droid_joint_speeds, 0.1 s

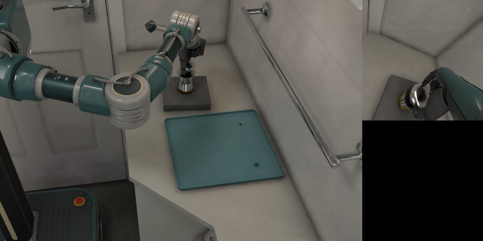R joints 86 27 -84 89 90 -57 -6, 568 71 133, -1 0 -100, 39 92 0, 34, tips 14 13 124, 15 80 125, 6 44 66, -10 40 58, -21 40 53. Torso joints 628. Base. Camera 378 -1001 879, 12 73 -67, 99 -15 1

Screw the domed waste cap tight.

[0.17, -0.03, -0.24, 0.46, -1.24, -0.25, 2.46, 0.79, 0.000, 0.000, 0.000, 0.000, 0.000, 0.000, 0.000, 0.000, 0.000, 0.000, 0.000, 0.000, 0.000, 0.000, 0.000, 0.000, 0.000, 0.000, 0.00]
